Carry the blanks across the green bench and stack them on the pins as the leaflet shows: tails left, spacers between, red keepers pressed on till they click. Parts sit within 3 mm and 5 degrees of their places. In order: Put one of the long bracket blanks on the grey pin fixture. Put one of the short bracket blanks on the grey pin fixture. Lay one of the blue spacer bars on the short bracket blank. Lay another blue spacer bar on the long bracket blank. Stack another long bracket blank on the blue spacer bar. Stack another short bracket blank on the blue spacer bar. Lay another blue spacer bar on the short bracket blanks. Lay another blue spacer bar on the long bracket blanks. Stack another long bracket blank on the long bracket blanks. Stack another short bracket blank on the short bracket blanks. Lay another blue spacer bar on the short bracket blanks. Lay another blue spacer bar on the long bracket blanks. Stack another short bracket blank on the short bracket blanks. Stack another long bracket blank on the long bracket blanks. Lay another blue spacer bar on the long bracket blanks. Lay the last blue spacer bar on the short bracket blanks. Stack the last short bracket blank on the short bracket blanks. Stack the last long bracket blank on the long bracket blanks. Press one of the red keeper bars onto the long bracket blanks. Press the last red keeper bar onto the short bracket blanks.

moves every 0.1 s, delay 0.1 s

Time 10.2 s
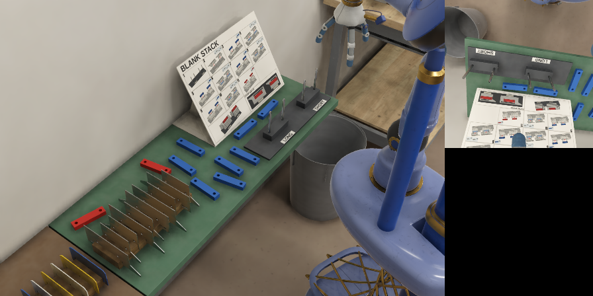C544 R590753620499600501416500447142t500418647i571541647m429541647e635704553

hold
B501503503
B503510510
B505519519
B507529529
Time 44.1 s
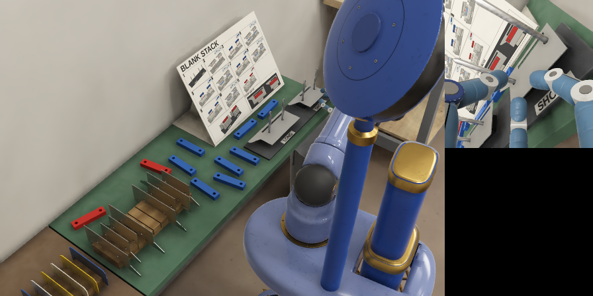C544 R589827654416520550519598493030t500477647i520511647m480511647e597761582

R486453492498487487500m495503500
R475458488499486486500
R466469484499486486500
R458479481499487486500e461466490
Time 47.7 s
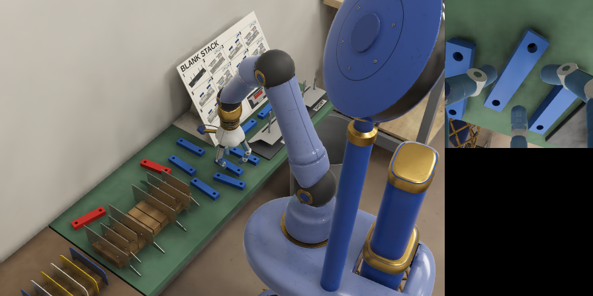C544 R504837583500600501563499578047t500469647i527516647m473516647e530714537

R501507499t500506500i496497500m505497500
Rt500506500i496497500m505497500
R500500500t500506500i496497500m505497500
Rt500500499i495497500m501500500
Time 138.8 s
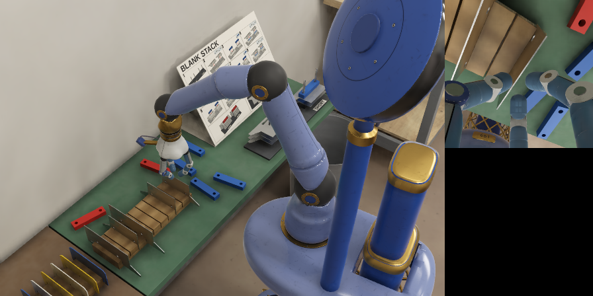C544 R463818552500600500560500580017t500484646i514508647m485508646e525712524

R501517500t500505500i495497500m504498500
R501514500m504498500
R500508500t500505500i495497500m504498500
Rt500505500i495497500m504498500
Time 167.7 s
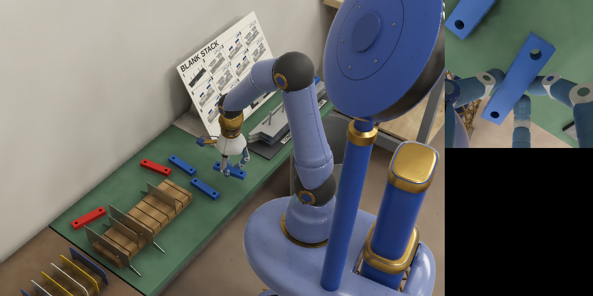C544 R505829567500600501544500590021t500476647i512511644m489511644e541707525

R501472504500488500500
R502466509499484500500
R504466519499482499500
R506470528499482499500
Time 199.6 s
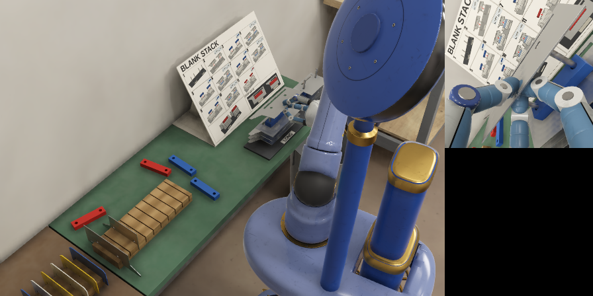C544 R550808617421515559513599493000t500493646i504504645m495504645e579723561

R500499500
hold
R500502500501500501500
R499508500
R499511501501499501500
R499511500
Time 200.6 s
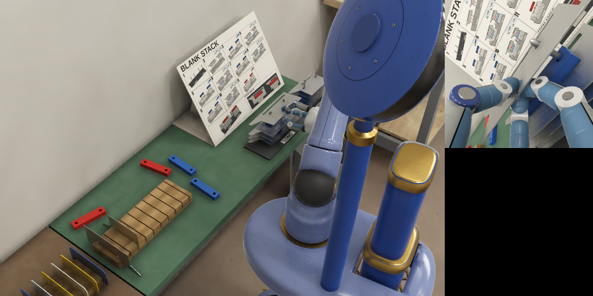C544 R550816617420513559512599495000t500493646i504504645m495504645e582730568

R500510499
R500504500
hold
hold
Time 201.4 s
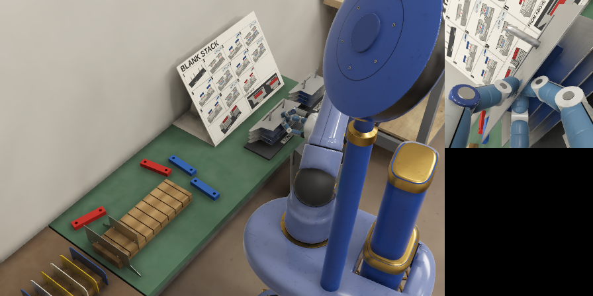C544 R550821617420513559512599494000t500492646i505505646m494505646e583735572

Rt500499499i501500499m499500499
Rt500498499i502501499m498501499
Rt500493500i506502500m495502500
Ri508502500m494502500
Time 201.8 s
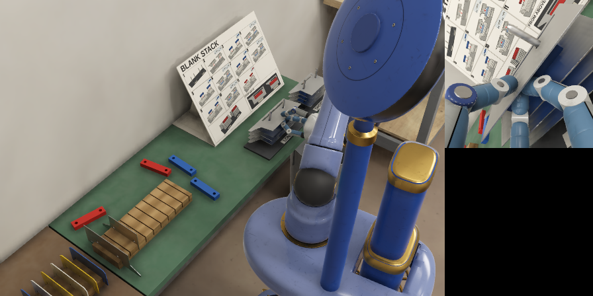C544 R550821617420513559512599495004t500490646i507506646m492506646e583735572

Ri508502501
Rt500499500i507501501m497501501
R502500499i504501501m497501501
R509500493
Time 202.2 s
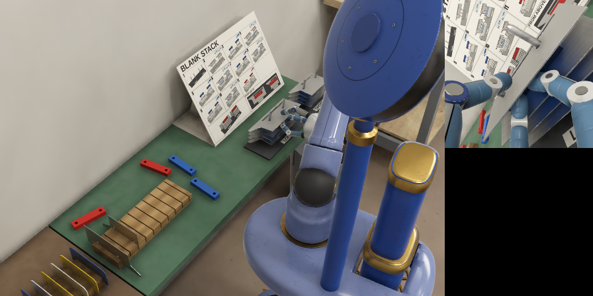C544 R550821617420513559512599495017t500483646i515509646m487508646e583735572

R516497488t500496500i504502500m495502500
R517485487498495498500t500491500i506504500m492504500
R511474490496489496500t500486500i510506500m488506500
R499468492495485494500t500487500i510506500m489506500
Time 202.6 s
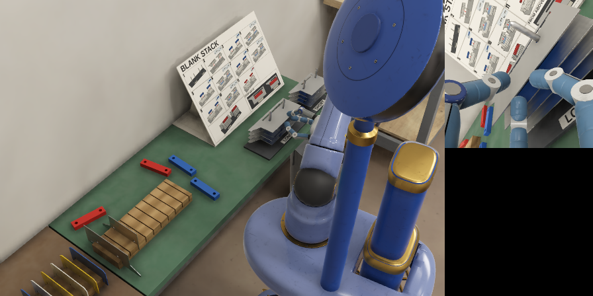C544 R556819613419515556513599494026t500480646i519511647m482510646e585732569

R487468493494483493500i506504500
R476473491494483492500i503502500
R470480490495484492500
R466485490495484491500
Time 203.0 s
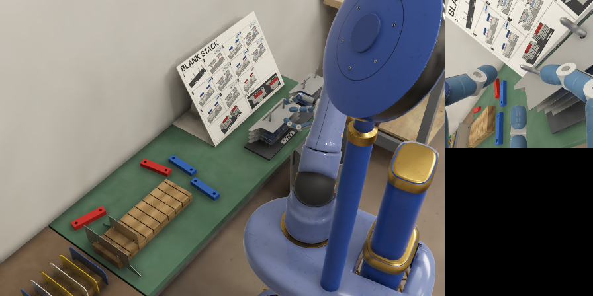C544 R551806608410528535526596490049t500467646i528516647m472516646e576720558

R465489490495484490500
R464491489495484489500
R464492489496485489500
R464492488497485488500
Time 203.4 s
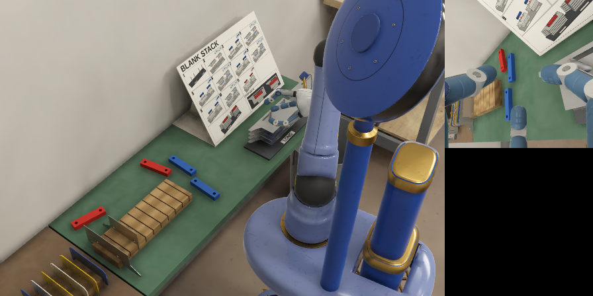C544 R536802603410543511542590491050t500467646i528516647m471516647e567714550

R464493487497486488500
R465494486498486487500
R465495485499486487500
R465495484500487487500
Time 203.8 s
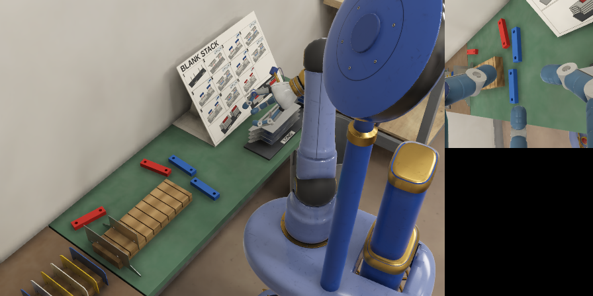C544 R520799597420559490560580498050t500467646i528516647m471516647e559710542

R465497483501487486500
R465498482502487486500
R466500480503487486500
R468503478504488486500
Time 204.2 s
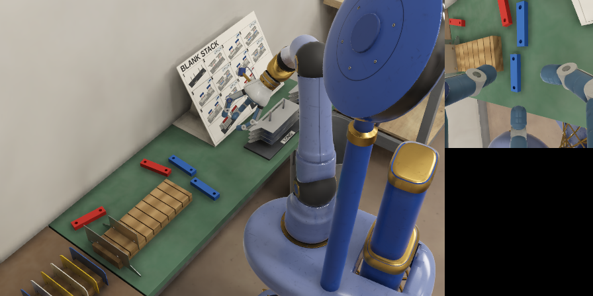C544 R505798589437574477574566512050t500467646i528516647m471516647e554708536

R470505476504488486500
R473508474505488487500
R477512472507488487500
R482516470508488487500
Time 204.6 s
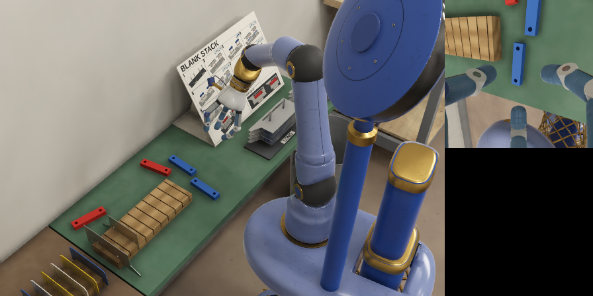C544 R493801578459587472582548530050t500467646i529516647m471516647e549707532

R487519470508488488500
R491523472509488489500
R493527475510487490500
R495531479511487491500
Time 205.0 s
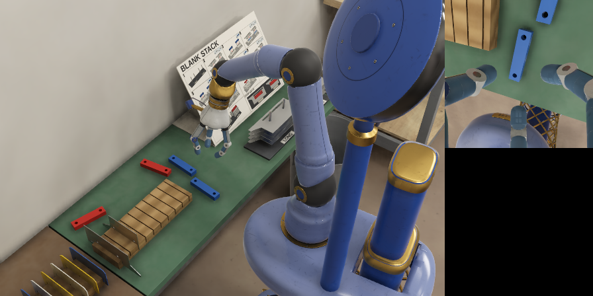C544 R487810566481596478582528550050t500467646i529516647m471516647e545707529

R496534484511488492500
R497533490511488493500
R499531494511488495500
R500523497508491497500e489504505
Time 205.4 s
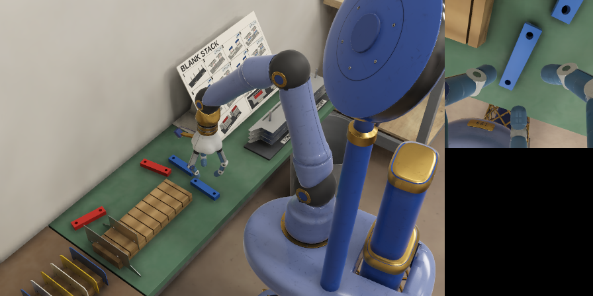C544 R486825559496600492573509568050t500467646i529516647m471516647e538709529

R500514499505495499500
R500507500503498500500
R500501500501499500500
hold
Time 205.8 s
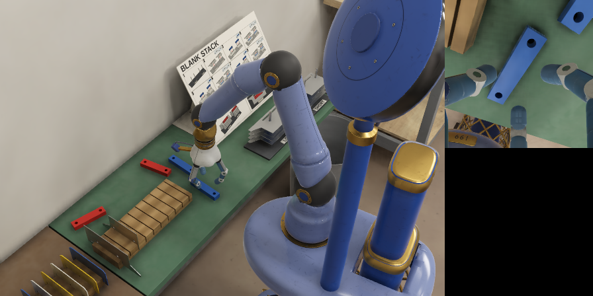C544 R486832559499600500566500575050t500467646i529516647m471516647e534710531

hold
R500500500
hold
R501500500
R501501500
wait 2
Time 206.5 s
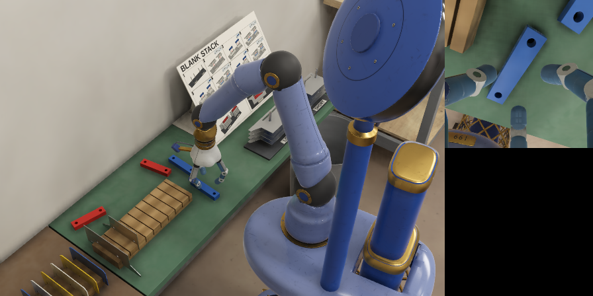C544 R486832559499600500566500575050t500467646i529516647m471516647e534710531

hold
R501508500
R501516500t500502500i497498500m502499500
R500518500500500499500t500505500i495497500m504498500
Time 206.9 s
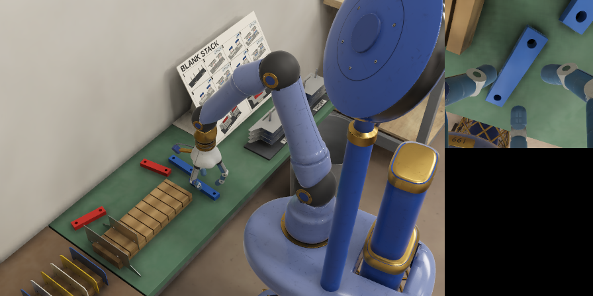C544 R486835559499600500566500575050t500467646i529516647m471516647e533711531

R500515500m504498500
R500509500t500504500i495497500m504498500
Rt500504500i495497500m504498500
Rt500504500i495497500m504498500
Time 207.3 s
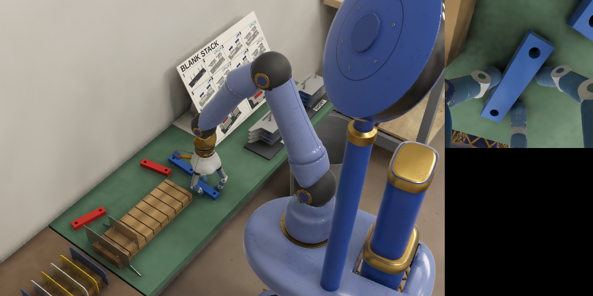C544 R486840559500600500566500575039t500472646i523513647m476514646e529713534

Rt500504500i495497500m504498500
Rt500499500i499499500m504498500
R500500500t500499500m504497500
Ri500500499m504497500
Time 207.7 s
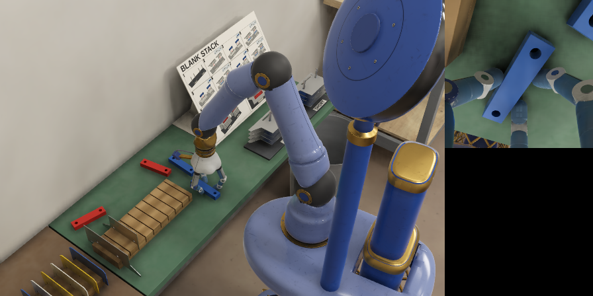C544 R486840559500600500566500575033t500473647i520512647m480512647e529713534

Rm505497500
Rm505497500
Rm505496500
R500498500m506496499
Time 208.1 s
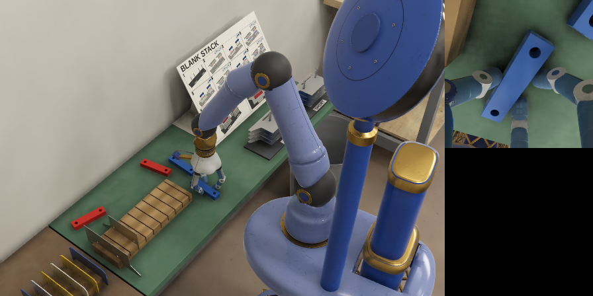C544 R486840559500600500566500575030t500473647i520512646m483510648e529713534

R500490500m506496499
R500482500t500505499i496498499m505496497
R500475500t500509497i491495496m509493494
R500474500500500500500t500513495i487492493m513491491
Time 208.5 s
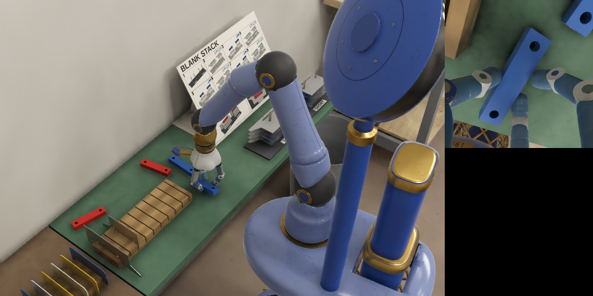C544 R486835559500600501566500575026t500473647i518511646m487509647e531712532

R500483500i490493495
Rt500513495i494495497m510490493
Ri499496500m505489496
Rm503489497
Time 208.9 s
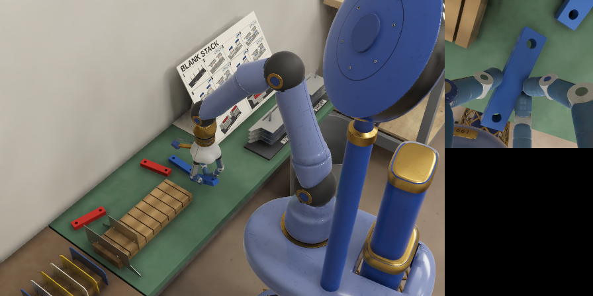C544 R486829559500600501566500575017t500474647i510508643m494509644e536709529

R500498500
R500491500499496500500i500495499m503487496
R500482501498492500500
R502472505498488499500
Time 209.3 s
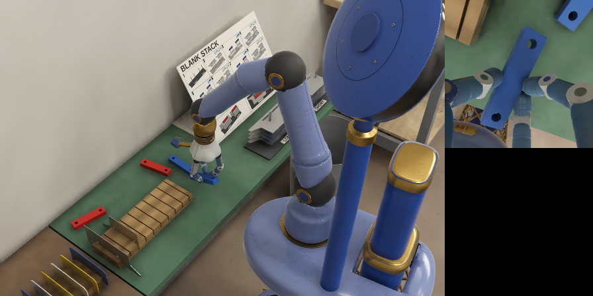C544 R486826559500600500563500578017t500474647i510508643m493509645e537709528

R504467510497485499500
R508468518496483500500i502496500m503486495
R512473527496482501500
R515479533496482501500
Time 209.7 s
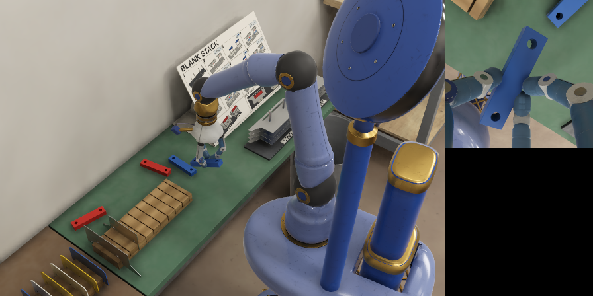C544 R489813564500600496544504590017t500473647i510508643m492508645e542707526

R517484535496482501500
R519487536496482502500
R520489536496482503500t500514494i503495500m502487495
R522489535496482504500
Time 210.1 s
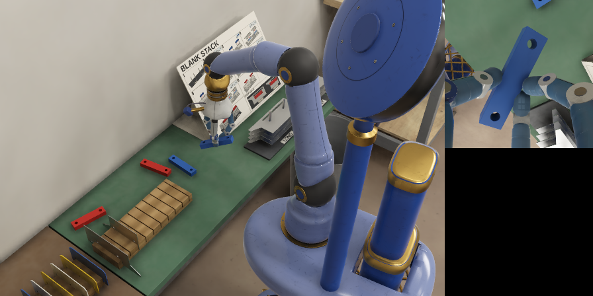C544 R496806579500599490517510598017t500473647i510507643m492508645e544708530

R523490534497482504500
R525490533498483504500
R526491532498483505500
R527492531498483506500
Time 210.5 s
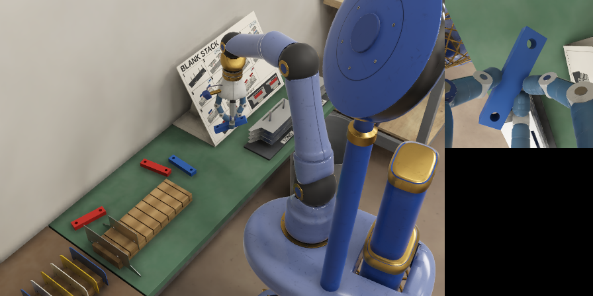C544 R507801594497599484490515598018t500473647i511507643m492508645e545709538

R529494530498483506500i503495500m502488496
R530495530498483507500
R531495529499483507500
R532496528500483507500
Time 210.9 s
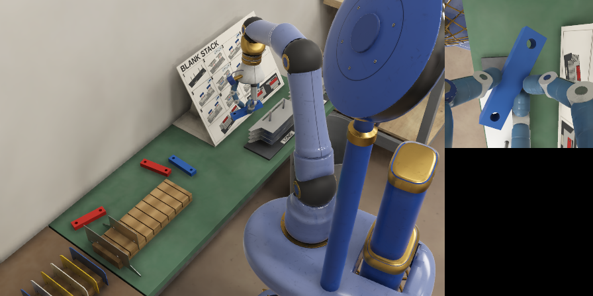C544 R519798607491598480464516592018t500473647i512507644m492508645e548712546

R533497526500483508500
R534498525501483509500
R534500524501484508500
R531507521502485508500e518511520
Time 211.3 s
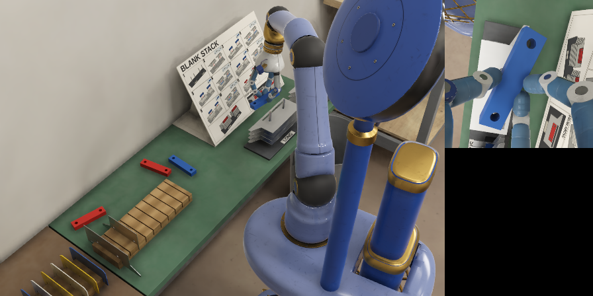C544 R534797619485596477440509579018t500473647i512507644m492508645e553716555

R526515518502486508500
R517518510502488506500
R506516504502492504500
R501510500501496502500
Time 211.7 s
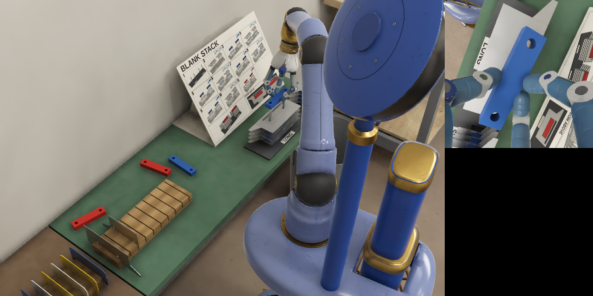C544 R543803625480595476425501566018t500473647i512507644m492508645e560721562

hold
hold
hold
hold
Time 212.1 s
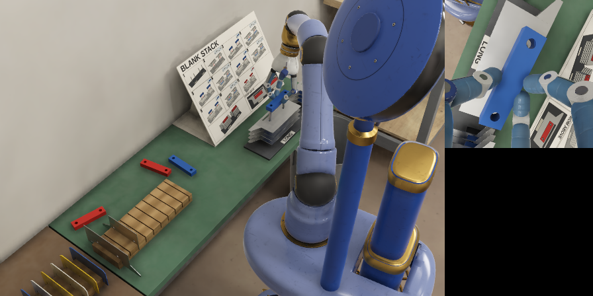C544 R543805625479595476424500564019t500473647i512507644m492508645e561722563

hold
R499503501499498502500
R499507503498497504500
R500510503
R499512500499499502500
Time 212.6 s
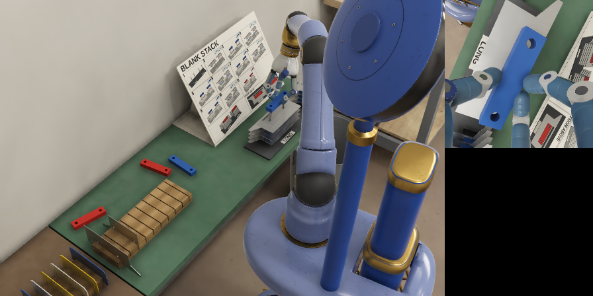C544 R543807626477594473422499563019t500473647i512507644m492508645e561724566

R499516499
R500520500500500500500
R500519500
R500515500
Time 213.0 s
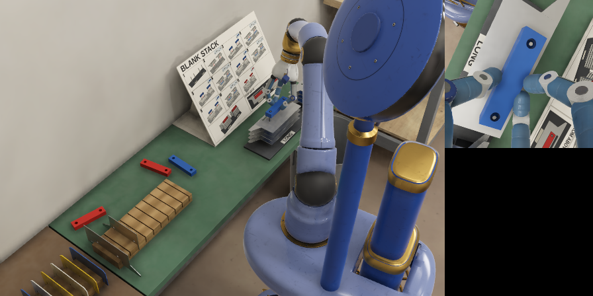C544 R543814626476593472422498562019t500473647i512507644m492508645e562726568

R500509499
hold
Rt500515494i502494499m501488497
hold
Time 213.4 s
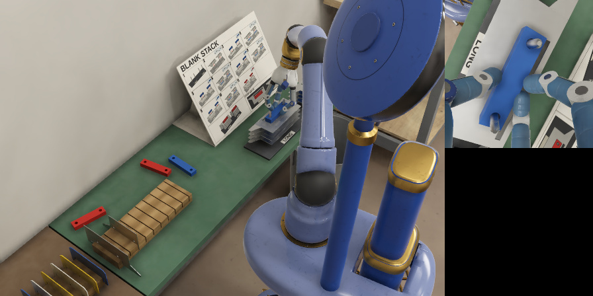C544 R543818626476593473422498562019t500473647i512507644m492508645e562727569

hold
hold
hold
R499499500
hold
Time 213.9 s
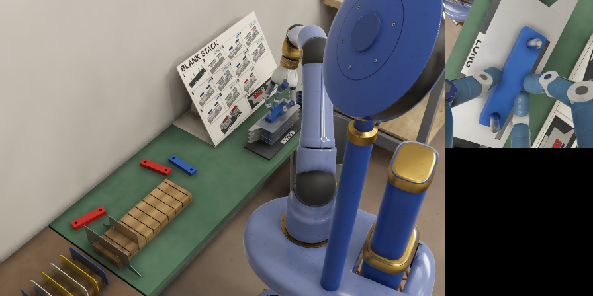C544 R542818626476593473422498562019t500473647i512507644m492508645e562727569

hold
Rt500511496i500497500m502491497
R500498499t500504499i500499500m501497499
Rt500499500i501500500m499500500
R500498500t500499500i502501500m499500500
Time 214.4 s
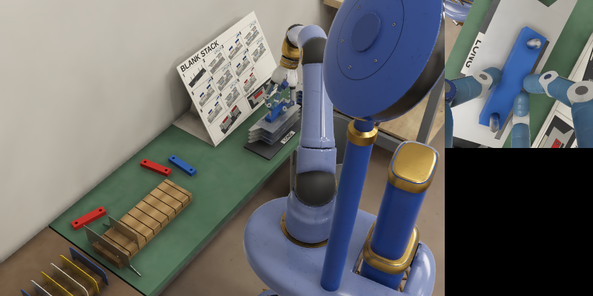C544 R542817626476593473422498562019t500472647i512507644m492508645e562726569

Rt500498500i503501500m498500500
Rt500498500i503502500m498501500
R500500500t500495500i507504501m492503500
Rt500493500i511506502m484507501
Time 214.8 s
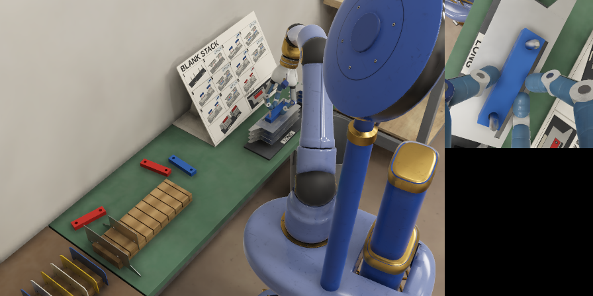C544 R542817626476593473422498562025t500469647i515509644m490509646e562726569

Rt500496499i510506502m485506501
Rt500500499i507505502m489505501
R500498500t500503500i504503501
R500489500t500503500m497501500
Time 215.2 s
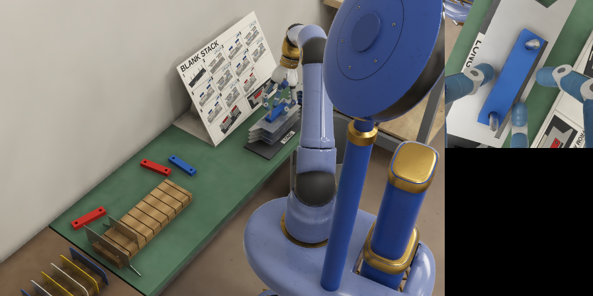C544 R542817625476593473422498562046t500465646i526515646m475515646e562726569

R499478500500499500500t500501500i503501500m497501500
R495468497502494500500i502501500
R489465494503489500500
R477474487504485500500
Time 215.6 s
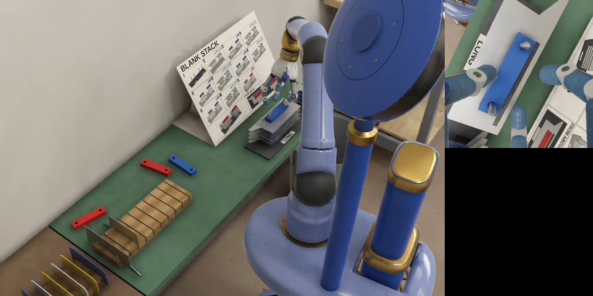C544 R542808625477594473419497559049t500467646i528516646m472517646e561724566

R466488481504483501500
R459496478505482501500
R459499477505482500500
R460500477505482500500
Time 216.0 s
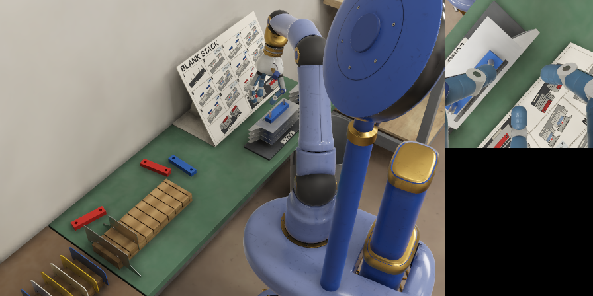C544 R528801618483595475407493537050t500467646i528516646m472517646e556718558

R459501477505482501500
R460503477505482501500
R460503477505482500500
R459504477504482500500
